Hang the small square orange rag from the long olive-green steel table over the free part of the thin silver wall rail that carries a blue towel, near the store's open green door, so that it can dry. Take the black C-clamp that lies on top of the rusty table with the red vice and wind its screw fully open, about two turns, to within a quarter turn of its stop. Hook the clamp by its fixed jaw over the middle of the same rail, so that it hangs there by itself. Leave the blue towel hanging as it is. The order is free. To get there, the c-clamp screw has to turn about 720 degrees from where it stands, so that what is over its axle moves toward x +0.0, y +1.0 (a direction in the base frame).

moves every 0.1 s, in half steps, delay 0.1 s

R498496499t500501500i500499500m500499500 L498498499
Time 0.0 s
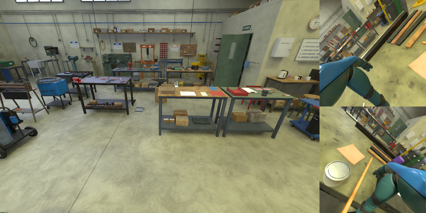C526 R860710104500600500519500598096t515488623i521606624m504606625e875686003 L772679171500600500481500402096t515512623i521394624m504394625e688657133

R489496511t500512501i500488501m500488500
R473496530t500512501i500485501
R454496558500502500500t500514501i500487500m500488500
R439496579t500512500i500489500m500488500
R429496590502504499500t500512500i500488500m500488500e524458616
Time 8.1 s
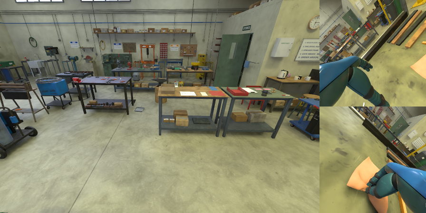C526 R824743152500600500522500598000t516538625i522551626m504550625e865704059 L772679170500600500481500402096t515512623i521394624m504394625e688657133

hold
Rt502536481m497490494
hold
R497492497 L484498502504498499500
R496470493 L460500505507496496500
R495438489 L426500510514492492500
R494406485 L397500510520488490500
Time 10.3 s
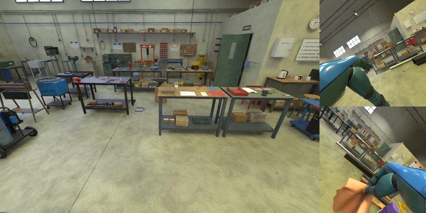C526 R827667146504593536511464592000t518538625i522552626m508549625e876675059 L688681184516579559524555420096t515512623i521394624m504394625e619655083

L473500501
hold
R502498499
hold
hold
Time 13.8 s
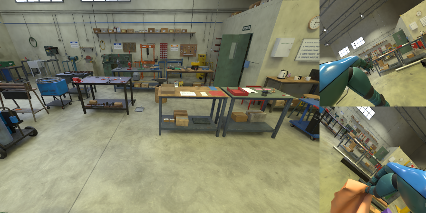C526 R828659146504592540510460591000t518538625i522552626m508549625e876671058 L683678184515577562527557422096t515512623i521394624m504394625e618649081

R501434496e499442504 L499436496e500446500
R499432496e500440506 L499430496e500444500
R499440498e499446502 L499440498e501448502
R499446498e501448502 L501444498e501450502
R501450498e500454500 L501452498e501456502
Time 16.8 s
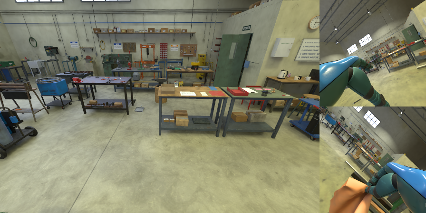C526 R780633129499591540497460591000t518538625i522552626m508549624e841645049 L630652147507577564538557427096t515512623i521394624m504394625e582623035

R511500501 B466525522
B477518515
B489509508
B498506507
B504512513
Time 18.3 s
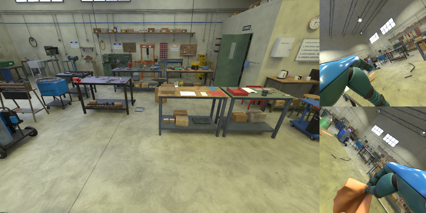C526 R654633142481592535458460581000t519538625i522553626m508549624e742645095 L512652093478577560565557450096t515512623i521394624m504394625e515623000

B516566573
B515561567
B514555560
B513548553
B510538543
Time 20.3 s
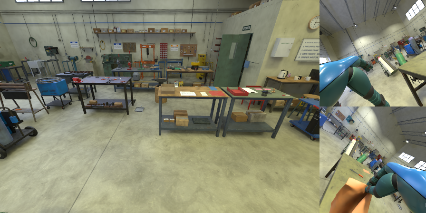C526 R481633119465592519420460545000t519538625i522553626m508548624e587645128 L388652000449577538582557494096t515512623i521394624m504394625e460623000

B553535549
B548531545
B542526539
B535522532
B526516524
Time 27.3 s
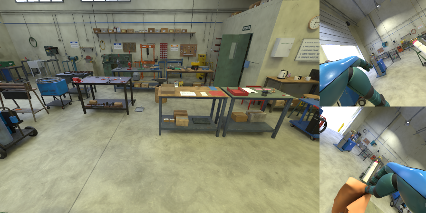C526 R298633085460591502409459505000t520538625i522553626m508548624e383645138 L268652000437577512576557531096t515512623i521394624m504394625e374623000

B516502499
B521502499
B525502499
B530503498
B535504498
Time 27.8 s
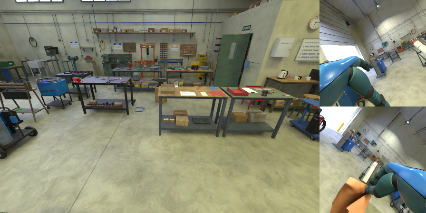C526 R287633086460591502409460505000t520538625i522553626m508548624e372645138 L256652000437577512576557531096t515512623i521394624m504394625e362623000

B540504498
B544504498
B548504497
B552504497
B555505497
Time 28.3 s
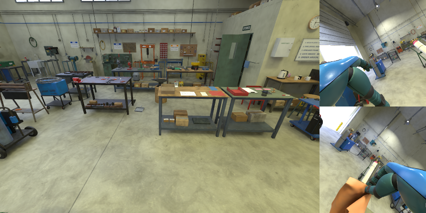C526 R267633088460591503409460506000t520538625i522553626m508548624e355645140 L235652000438577513576557530096t515512623i521394624m504394625e344623000

B560506497
B563506497
B566506497
B567506496
B570506496
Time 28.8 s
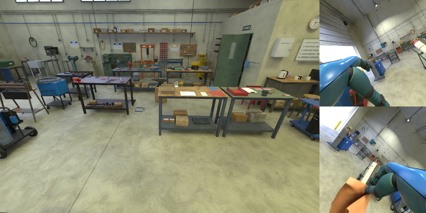C526 R233633092460592503409460507000t520538625i522553626m508548624e320645143 L199652000438577513577557529096t515512623i521394624m504394625e304623000

B573507496
B575507496
B575507496
B577507496
B579507496
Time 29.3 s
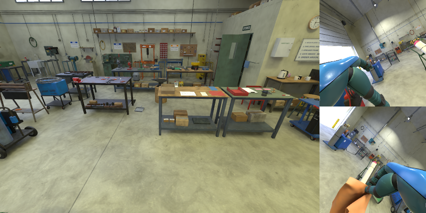C526 R196633097460592504409460509000t520538625i522553626m508548624e283645146 L160652000438577514577557528096t515512623i521394624m504394625e264623000

B580507495
B580507495
B580507496
B580507496
B579507496
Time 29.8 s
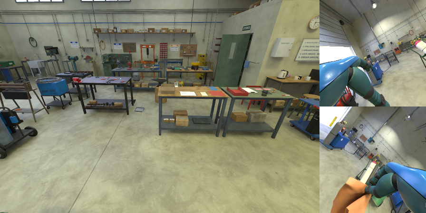C526 R156633103460591504409460510000t520538625i522553626m508548624e244645151 L118652000438577515578557527096t515512623i521394624m504394625e221623000

B577507496
B577507496
B575507496
B574507496
B570507496
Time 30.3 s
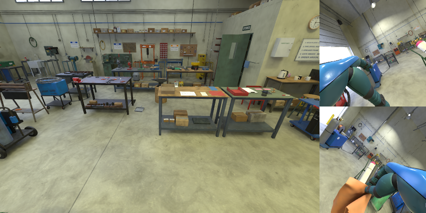C526 R118633109460592505409460511000t520538625i522553626m508548624e207645155 L078652000438577516578557525096t515512623i521394624m504394625e181623000

B568506496
B566506496
B563506497
B559506497
B556505497
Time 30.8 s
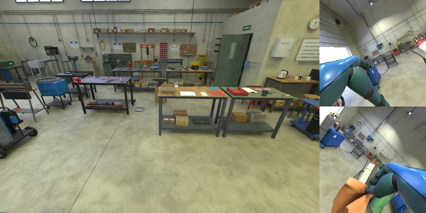C526 R086633114460592505409460512000t520538625i522553626m508548624e176645159 L044652000439577517578557524096t515512623i521394624m504394625e146623000

B553504497
B548504497
B545504497
B541504498
B536503498
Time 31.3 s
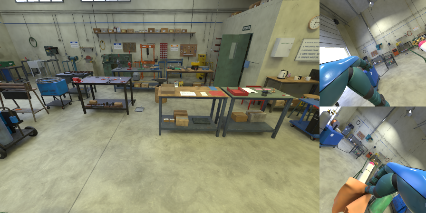C526 R063633119460592506409460513000t520538625i522553626m508548624e153645163 L019652000439577517579557524096t515512623i521394624m504394625e120623000

B532503498
B526503499
B522502499
B517502499
B512501499
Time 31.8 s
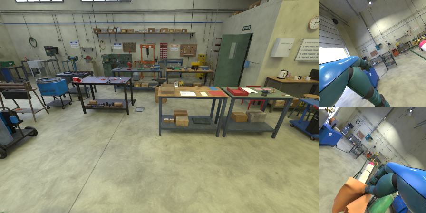C526 R050633121460592506410460514000t520538625i522553626m508548624e140645165 L006652000439577518579557523096t515512623i521394624m504394625e107623000

B506501500
B503500499
B504500497
B508500493
B514500489
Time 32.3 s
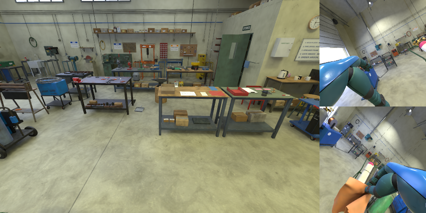C526 R049632122460591506410459515000t519538625i522553626m508548624e139645166 L003652000439577518579557523096t515512623i521394624m504394625e102623000

B520500484
B525500479
B530500474
B535500470
B540500467
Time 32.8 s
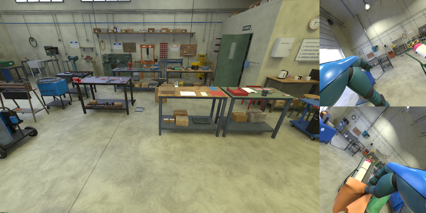C526 R043633135461591509411460522000t519538625i522553626m508548624e136645171 L000652000441577523580557516096t515512623i521394624m504394625e080623000

B545500463
B549500459
B553500455
B557499452
B562499448
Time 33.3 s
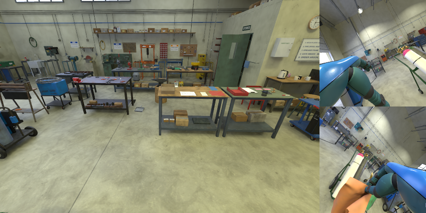C526 R035633160463591515415460535000t519538625i522553626m508548624e133645182 L000652030445577532582557504096t515512623i521394624m504394625e040623000

B565498446
B566498444
B569498442
B572499439
B576498437
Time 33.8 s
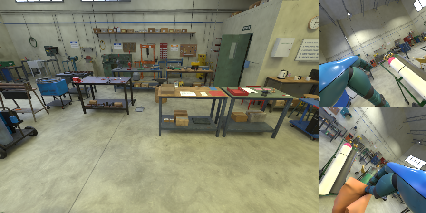C526 R032633195466591523424459551000t519538625i522553626m508548624e132645197 L000652084452577542581557488096t515512623i521394624m504394625e000623000

B576498436
B577497435
B579497433
B579497434
B581498433
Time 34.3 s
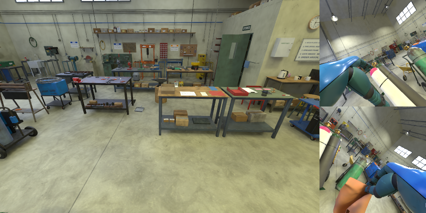C526 R036633235473591530438460567000t519538625i522553626m508548624e134645214 L000652151463577552576557469096t515512623i521394624m504394625e000623035

B580498433
B579498433
B578497434
B577497436
B575498438
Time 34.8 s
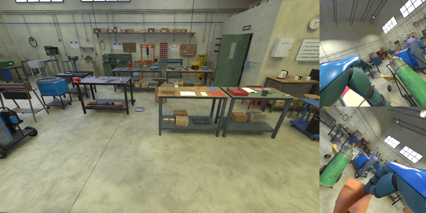C526 R049633274480592535455460580000t519538625i522553626m508548624e140645230 L000653221477577559567557452096t515512623i521394624m504394625e000623100

B573498438
B570498440
B568498442
B565499446
B563499448
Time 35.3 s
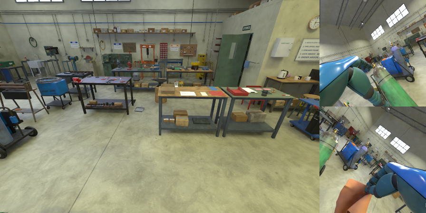C526 R069633305488592539473460587000t519538625i522553626m508548624e148645243 L000652283489577563555557439096t515512623i521394624m504394625e000623162

B558499451
B554499454
B551499457
B546500461
B541500466
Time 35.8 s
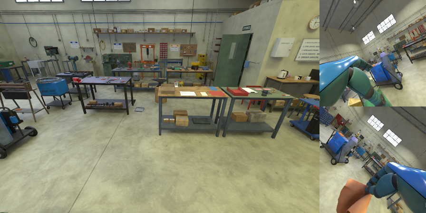C526 R088633326494592540487460591000t519538625i522553626m508548624e156645252 L000652328500577564545557431096t515512623i521394624m504394625e000623211

B536500470
B532500473
B526500478
B521500482
B515500487
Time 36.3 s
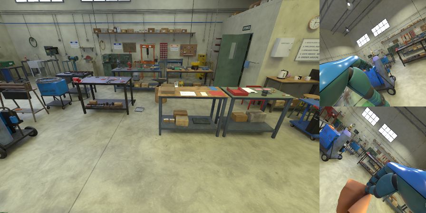C526 R100633336498592540496460591000t519538625i522553626m508548624e162645256 L000652351505577563538557427096t515512623i521394624m504394625e000623238

B511500491
hold
B503500499
B504501500
B509501500
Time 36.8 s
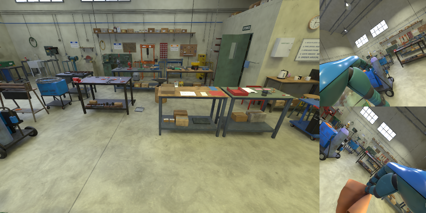C526 R103633338499591540497459591000t519538625i522553626m508548624e162645258 L000652355506577564537557427096t515512623i521394624m504394625e000623244

B514500500
B519500499
B523500499
B528501499
B533500499
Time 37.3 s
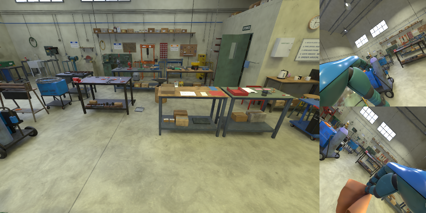C526 R103633347499591540497460591000t519538625i522553626m508548624e163645265 L000652365506577563537557427096t515512623i521394624m504394625e000623252

B536501499
B540501499
B544501498
B549500498
B552501498
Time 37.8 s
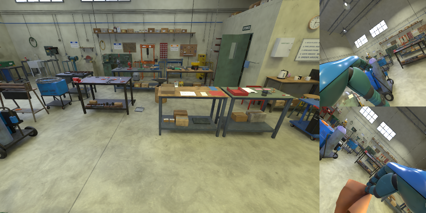C526 R105633369499591541498459591000t519538625i522553626m508548624e164645288 L000652387507577563537557427096t515512623i521394624m504394625e000623277

B555501498
B558501498
B562501498
B564501498
B567501498
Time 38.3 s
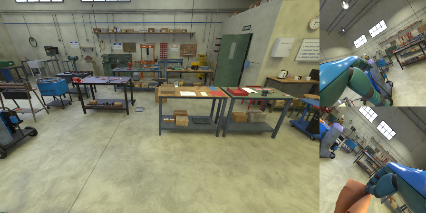C526 R107633398499591540498460591000t519538625i522553626m508548624e166645317 L000652418507577563536557426096t515512623i521394624m504394625e000623308

B570501497
B573501497
B574501497
B575501498
B576501497
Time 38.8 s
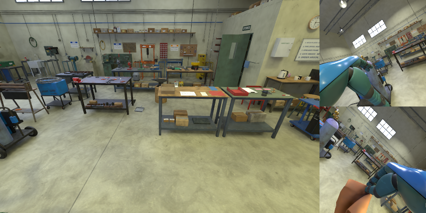C526 R110633431500592540499460592000t519538625i522553626m508548624e168645346 L000652453508577563535557426096t515512623i521394624m504394625e000623338

B579501497
B579501497
B580502497
B579502497
B580501497
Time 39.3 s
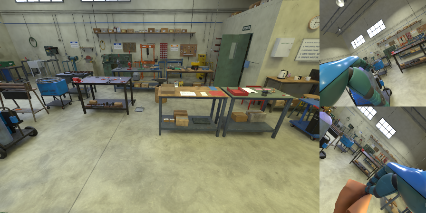C526 R115633475500592540500460592000t519538625i522553626m508548624e171645392 L000652498509577563535557426096t515512623i521394624m504394625e000623388

B580501498
B580501498
B579501497
B578501497
B577502497
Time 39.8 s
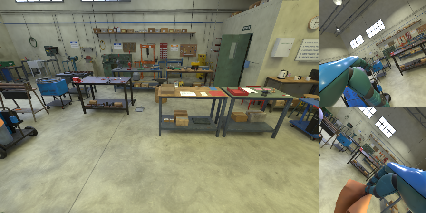C526 R119633515500592540501460592000t519538625i522553626m508548624e175645432 L000652540509577563534557425096t515512623i521394624m504394625e000623430

B577501497
B575501497
B573501498
B570501498
B568501498
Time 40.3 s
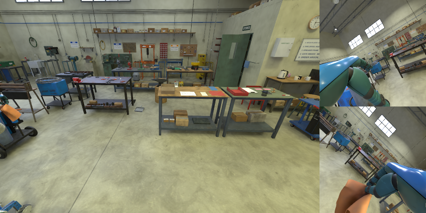C526 R123633553501592540502460592000t519538625i522553626m508548624e179645468 L000652578510577563533557425096t515512623i521394624m504394625e000623469

B566501497
B563501497
B559501498
B556501498
B554501498
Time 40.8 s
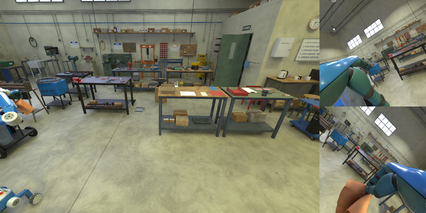C526 R128633583501592540503460591000t519538625i522553626m508548624e182645499 L000652610510577563533557425096t515512623i521394624m504394625e000623502

B549501498
B545501499
B541501499
B538500499
B533500499
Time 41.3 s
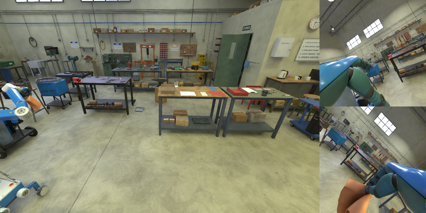C526 R130633606501592540503460592000t519538625i522553626m508548624e185645521 L000652634511577563532557424096t515512623i521394624m504394625e000623525

B530500499
B525501499
B520501499
B516501499
B512500499
